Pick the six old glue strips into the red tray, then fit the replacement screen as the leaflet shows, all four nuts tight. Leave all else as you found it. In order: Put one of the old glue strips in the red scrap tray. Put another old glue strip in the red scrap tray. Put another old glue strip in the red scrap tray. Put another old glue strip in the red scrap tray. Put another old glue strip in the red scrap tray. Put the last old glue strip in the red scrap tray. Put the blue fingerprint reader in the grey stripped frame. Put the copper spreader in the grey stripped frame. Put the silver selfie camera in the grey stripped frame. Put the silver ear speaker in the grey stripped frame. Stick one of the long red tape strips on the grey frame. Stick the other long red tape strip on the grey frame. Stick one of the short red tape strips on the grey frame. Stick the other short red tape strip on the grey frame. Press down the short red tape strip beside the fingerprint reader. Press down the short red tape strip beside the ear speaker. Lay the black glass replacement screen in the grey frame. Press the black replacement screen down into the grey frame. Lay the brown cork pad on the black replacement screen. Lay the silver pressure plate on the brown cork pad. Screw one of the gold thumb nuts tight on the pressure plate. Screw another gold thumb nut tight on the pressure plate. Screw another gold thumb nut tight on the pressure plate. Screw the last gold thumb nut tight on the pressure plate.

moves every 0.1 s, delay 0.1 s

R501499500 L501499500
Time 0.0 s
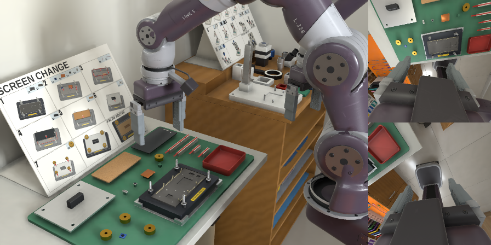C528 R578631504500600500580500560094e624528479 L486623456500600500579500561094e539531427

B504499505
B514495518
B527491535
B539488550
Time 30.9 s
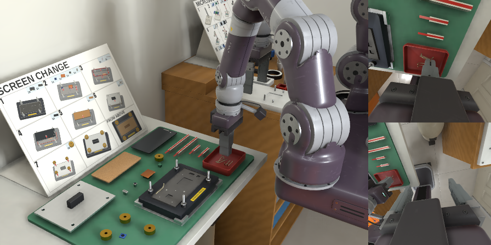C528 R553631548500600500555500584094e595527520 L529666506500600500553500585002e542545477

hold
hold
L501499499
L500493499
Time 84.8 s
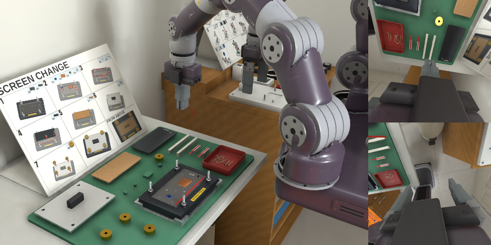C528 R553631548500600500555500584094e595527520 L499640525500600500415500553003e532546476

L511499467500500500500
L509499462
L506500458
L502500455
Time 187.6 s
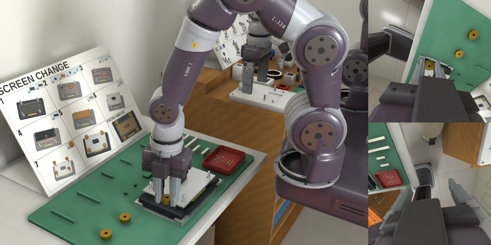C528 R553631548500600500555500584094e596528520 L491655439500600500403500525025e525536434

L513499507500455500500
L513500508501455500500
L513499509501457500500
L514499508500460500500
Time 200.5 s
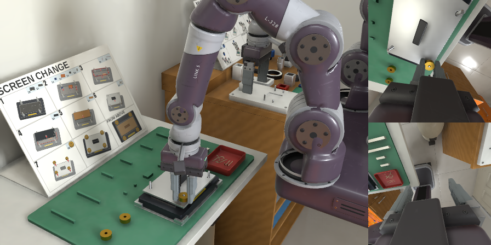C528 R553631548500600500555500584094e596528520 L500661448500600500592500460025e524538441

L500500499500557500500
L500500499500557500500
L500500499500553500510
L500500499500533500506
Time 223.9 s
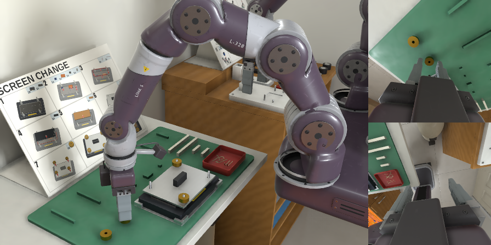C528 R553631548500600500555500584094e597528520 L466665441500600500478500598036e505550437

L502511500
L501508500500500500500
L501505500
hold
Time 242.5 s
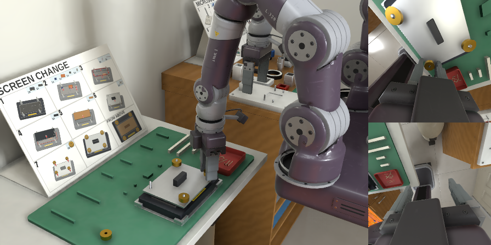C528 R553631548500600500555500584094e596528520 L515661473501600499462501593031e533538456

L500499500500443501500
L501500499500443501500
L501500499500443500500
L501499500500443500500
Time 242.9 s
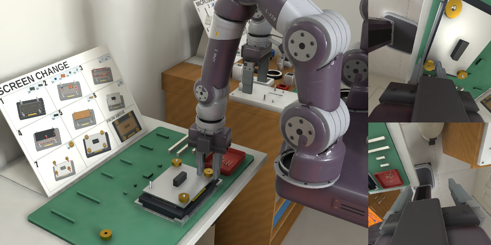C528 R553631548500600500555500584094e596528520 L515661473501600499404501529031e533538456

L501499500500443501500
L500499499500447501489
L500499499500468500500
L500499500500489500500
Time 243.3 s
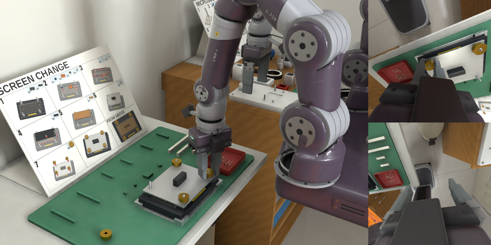C528 R553631548500600500555500584094e596528520 L515661473501600499412500452025e533538456

hold
L500499500500501500493
hold
L500499500500500500504
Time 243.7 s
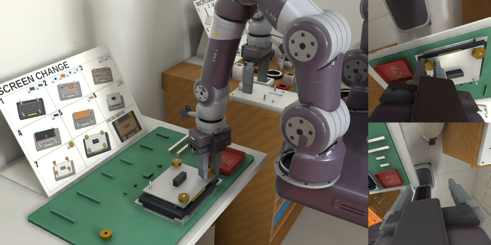C528 R553631548500600500555500584094e596528520 L515661473501600499414500448025e533538456

hold
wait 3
L500500500500525500500
L500500500500549500500
L500500500500557499500
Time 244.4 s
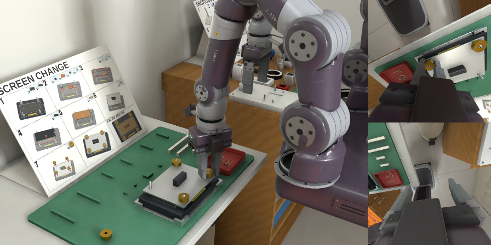C528 R553631548500600500554500584094e596528520 L515661473500600499404500472025e533538456

L500500500500557499500
L500500500501557499500
L500500500501557499500
L500500499500557500500
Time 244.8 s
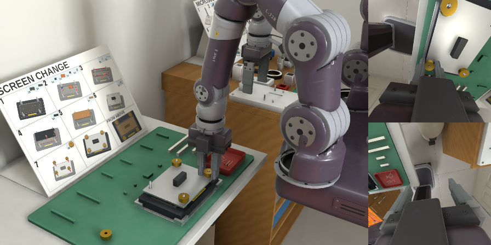C528 R553631548500600500555500584094e596528520 L515661473501600500417501556025e533538456

L500500499500557500500
L500500499500557499500
L500500499500557499500
L500500499500557500500
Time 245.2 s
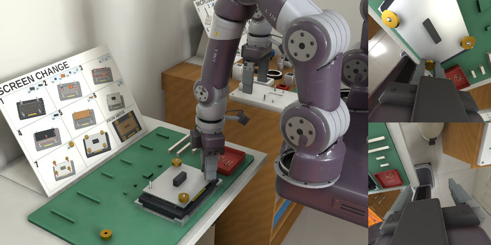C528 R553631548500600500555500584094e596528520 L515661473501600500491500600025e533538456

L500500499500557500500
L500500499500557500500
L500500499500557500500
L500500499500557500500
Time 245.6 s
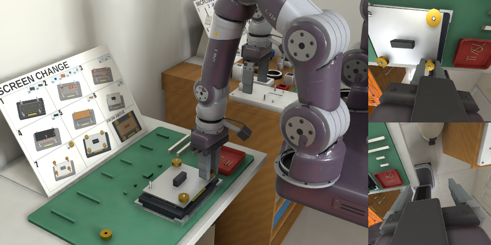C528 R553631548500600500555500584094e596528520 L515661473500600499571500571025e533538457

L500500499500558499500
L500500499500557499500
L500500499500557500500
L500500499500557500500
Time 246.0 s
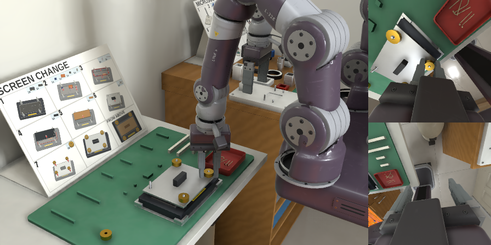C528 R553631548500600500555500584094e596528520 L515661473501600499600499491025e533538457

L500500499500557499500
L500500499500557499500
L500500499500557500500
L500500499500557500500
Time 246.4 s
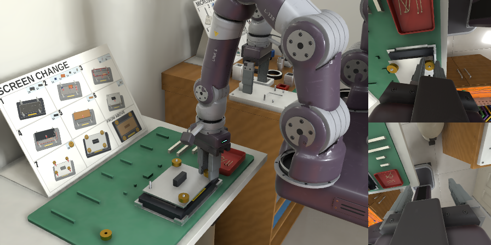C528 R553631548500600500555500584094e596528520 L515661473501600499556499417025e533538457

L500500499500557499500
L500500499500557499500
L500500499500553500510
L500500499501533500506
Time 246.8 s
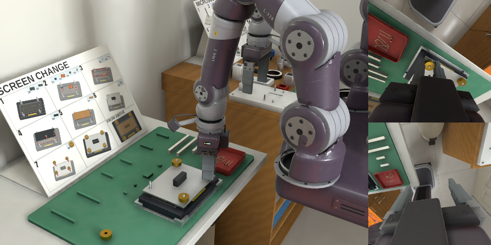C528 R553631548500600500555500584094e596528520 L515661473501600499473499404030e532537457

L501500499500507500500
L501499500500477500500
L501499500500454500500
L500499499500444500500
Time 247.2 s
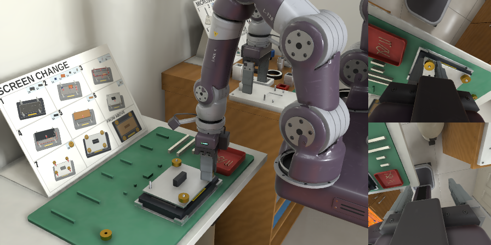C528 R553631548500600500555500584094e596528520 L515661473501600499479500402031e532537457

L500499499500442501500
L500499500499443501500
L501500500499443500500
L501500500500443500500
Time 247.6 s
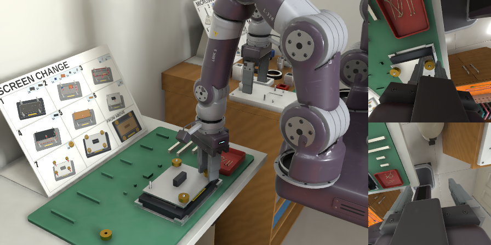C528 R553631548500600500555500584094e596528520 L515661473500600499562499422031e532537457

L501499499500443501500
L501499499500443501500
L500499500500443500500
L500499500500443500500
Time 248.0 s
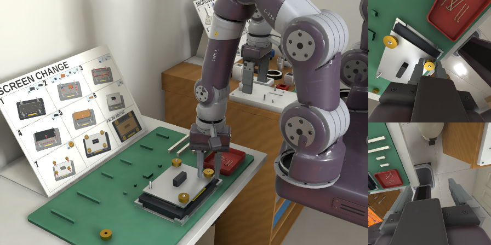C528 R553631548500600500555500584094e596528520 L515661473500600499600500498031e533537457

L501500499500443500500
L501500499500444500500
L501499499500443500500
L501499500500443501500
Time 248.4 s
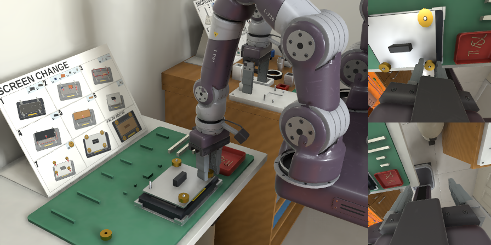C528 R553631548500600500555500584094e596528520 L515661473501600499565500576031e532538457

L500499500500443501500
L500500500500443500500
L501500499500443500500
L501499499500443500500
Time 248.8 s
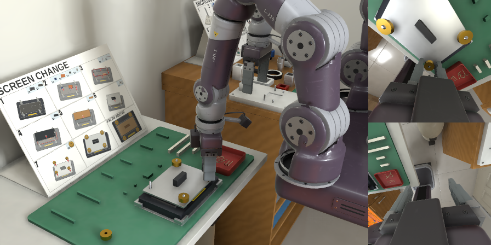C528 R553631548500600500555500584094e596528520 L515661473501600499483501599031e533538457

L501499500500444500500
L501499500500443501500
L501499499500443501500
L501500499500443500500
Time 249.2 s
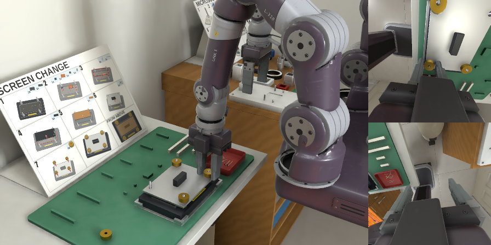C528 R553631548500600500555500584094e596528520 L515661473500600499413501550031e533538457

L500500500500443500500
L500499500500443501500
L501499499500447501489
L501499499500467500500
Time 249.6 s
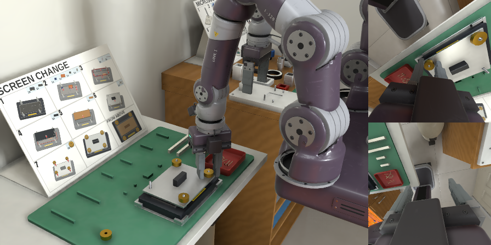C528 R553631548500600500555500584094e596528520 L515661473500600500406500465031e533538457

hold
hold
L500499500500500500500
L500499500500500500493
L500499500500500500504
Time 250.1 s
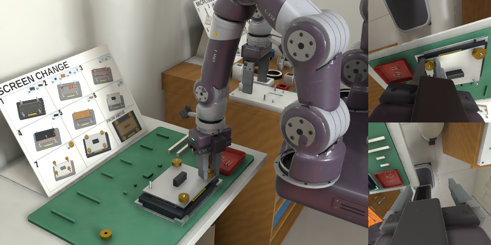C528 R553631548500600500555500584094e596528520 L515661473501600499414500448025e533538457

hold
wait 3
L500500500500525500500
L500500500500549500500
L500500500500557500500
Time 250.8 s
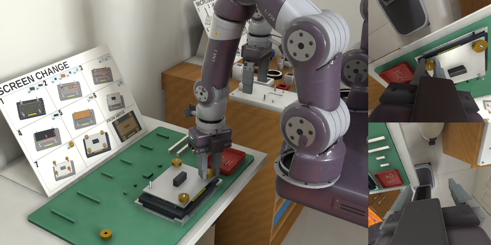C528 R553631548500600500555500584094e596528520 L515661473501600499404500472025e533538457

L500500500500557500500
L500500500501558499500
L500500500500558499500
L500500499500557500500
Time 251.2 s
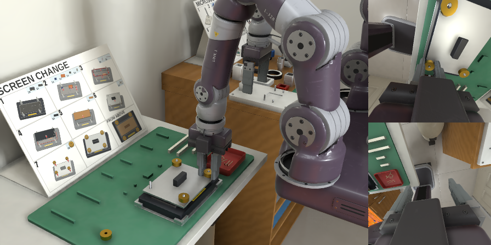C528 R553631548500600500555500584094e596528520 L515661473500600499417501556025e533538457

L500500499500557499500e501501498
L500500500500558499500
L500500499500558500500
L500500499500557500500
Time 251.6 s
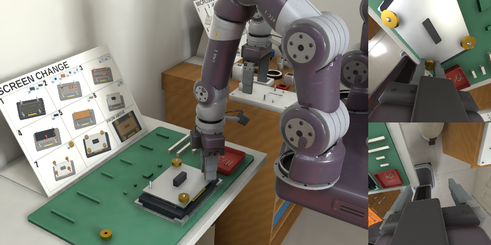C528 R553631548500600500555500584094e597529519 L515661473501600499491501600025e533538456

L500500499500557499500
L500500499500557499500
L500500499500557500500
L500500499500557500500
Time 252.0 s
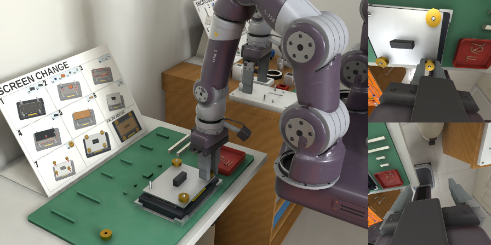C528 R553631548500600500555500584094e597529519 L515661473501600499571500570025e533538457

L500500499500557500500
L500500499501557500500
L500500499501557499500
L500500499500557500500
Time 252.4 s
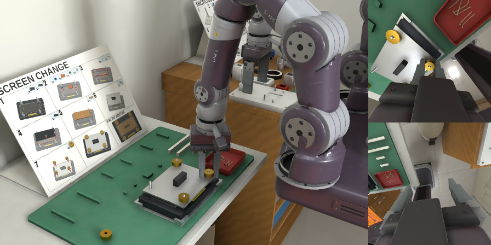C528 R553631548500600500555500584094e597529519 L515661473501600500600499490025e533538457

L500500499500557500500
L500500499500557500500
L500500499500557500500
L500500499500557500500
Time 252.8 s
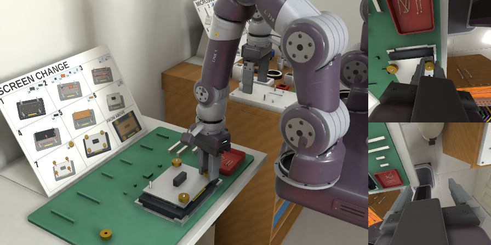C528 R553631548500600500555500584094e597529519 L515661473500600499556499417025e533538457

L500500499500557500500
L500500499500557499500
L500500499500553499510
L500500499500532500507
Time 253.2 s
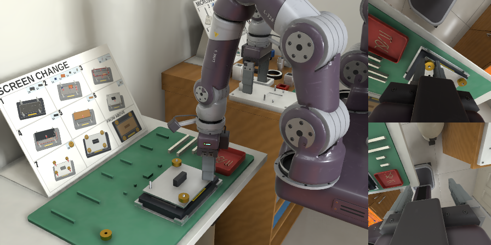C528 R553631548500600500554500584094e597529519 L515661473501600499472500404025e532538457

hold
L501499500500501500500
L501499500500496500500
L500499499500476500500
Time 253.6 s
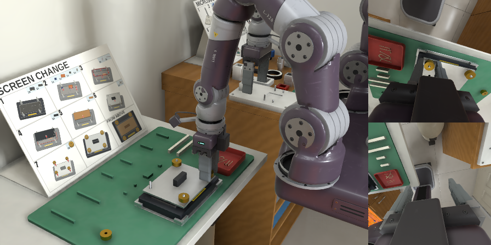C528 R553631548500600500554500584094e597529519 L515661473501600499455500411032e532538457

L500500499500454501500
L501500500500444501500
L501499500500443500500
L500499499500443500500
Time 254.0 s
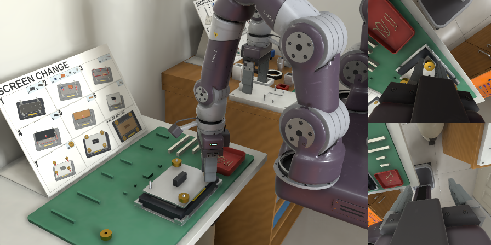C528 R553631548500600500555500584094e597529519 L515661473501600499522499403032e533538457

L500499499500442501500
L501499500499443501500
L501499500499443500500
L501500500500443500500
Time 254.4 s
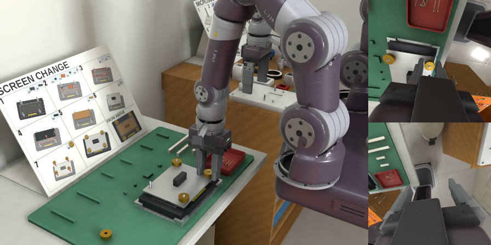C528 R553631548500600500555500584094e597529519 L515661473500600499589499455032e533538457

L500500499500443500500
L500499499500443500500
L501499500500443501500
L501499500500443501500
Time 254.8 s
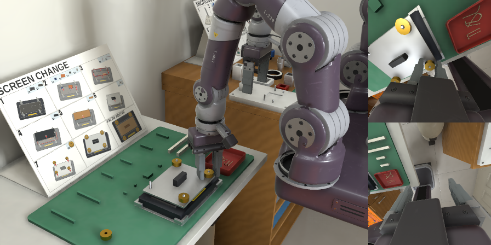C528 R553631548500600500555500584094e597529519 L515661473501600499591500541032e533538457

L501499499500443500500
L501500499500443500500
L500500499500443500500
L500499500500443500500
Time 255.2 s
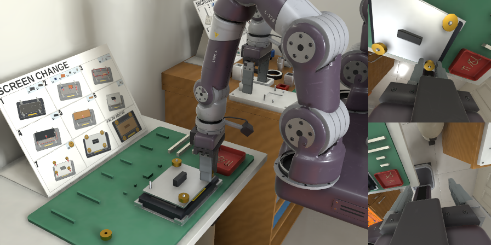C528 R553631548500600500555500584094e597529519 L515661473501600499527501596032e533538457

L501499500500443501500
L501500499500444501500
L501500499500443500500
L501499500500443500500
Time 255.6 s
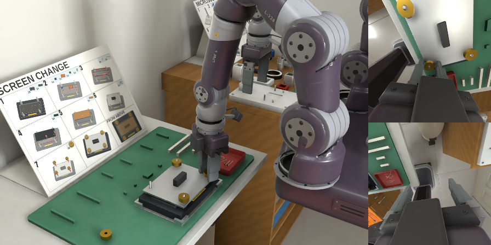C528 R553631548500600500555500584094e597529519 L515661473500600499443501582032e533538457

L501499500500443500500
L501499499500443501500
L500500499499443501500
L500500500500443500500
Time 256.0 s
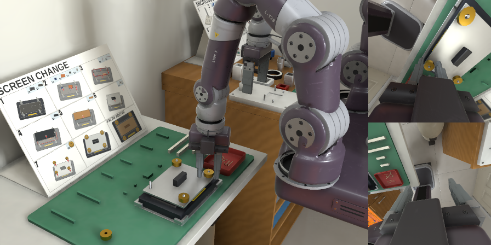C528 R553631548500600500555500584094e597529519 L515661473500600499400501508032e533538457

L501499500500447500489
L501499499500468501500
L501499499500489501500
L501499499500498500493
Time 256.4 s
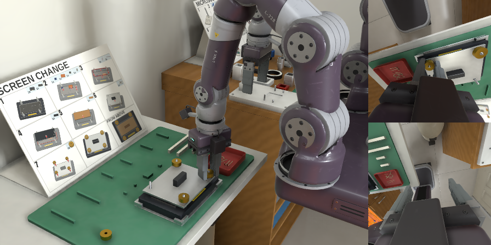C528 R553631548500600500555500584094e597529519 L515661473500600499414500449025e533538457

hold
hold
L501499499500525500500
L501499499500550500500
L500499499500557500500
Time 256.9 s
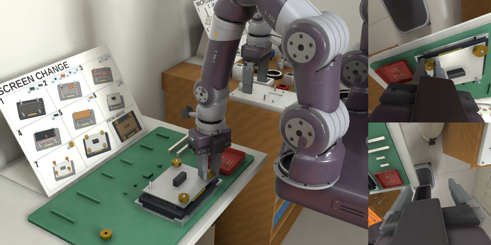C528 R553631548500600500555500584094e597529519 L515661473500600499408500462025e533538457

L500499499500556499500
L500499499500557499500
L500500499500557499500
L500500499500557499500
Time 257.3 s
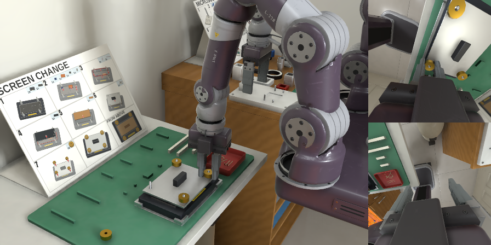C528 R553631548500600500555500584094e597529519 L515661473500600499412501547025e533538457

L500500499500557499500
L500500499500557499500
L500500499500557500500
L500500500500557500500
